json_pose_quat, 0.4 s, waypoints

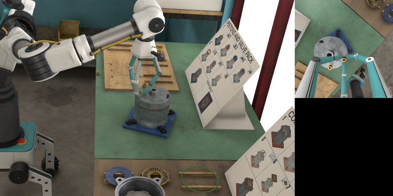R 563 -485 131, 0 1 -100, -100 -7 0, 20, tips 0 -16 199, 14 8 199, -14 9 200. Base. Camera 353 -1747 908, 16 83 -53, 99 -13 9
{"arm": {"position": [0.563, -0.485, 0.131], "rotation": [0.002, -0.733, 0.681, 0.002], "gripper": 0.020, "thumb": [0.000, -0.016, 0.199], "index": [0.014, 0.008, 0.199], "middle": [-0.014, 0.009, 0.200]}, "base": [0.000, 0.000, 0.000]}

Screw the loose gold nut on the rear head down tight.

{"arm": {"rotation": [0.000, -0.986, 0.166, 0.003], "thumb": [0.000, -0.015, 0.199]}}
